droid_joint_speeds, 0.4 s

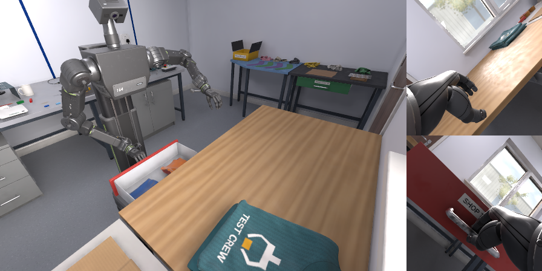R joints -35 13 -37 88 -124 -49 129, 246 -84 677, 67 -1 -74, 74 1 67, 0, tips 13 32 104, 17 41 105, 5 40 104, -10 45 101, -24 46 93. L joints -60 73 32 131 16 -25 57, 418 345 923, 37 -7 -93, -91 17 -38, 40, tips 12 -13 104, 18 -66 105, 3 -65 105, -11 -66 102, -23 -67 92. Torso joints 739. Base. Camera 1060 -514 1412, -55 64 -54, 77 64 -3

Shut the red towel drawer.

[0.10, -0.03, 0.04, 0.00, 0.08, 0.11, -0.06, 1.00, 0.000, 0.000, 0.000, 0.000, 0.002, 0.003, 0.000, 0.002, 0.002, 0.000, 0.000, 0.000, 0.004, -0.002, -0.001, 0.00, 0.00, 0.00, 0.00, 0.00, 0.00, 0.00, 0.50, 0.000, 0.000, 0.000, 0.000, 0.000, 0.000, 0.000, 0.000, 0.000, 0.000, 0.000, 0.000, 0.000, 0.000, 0.000, 0.000, 0.000, 0.000, 0.000]
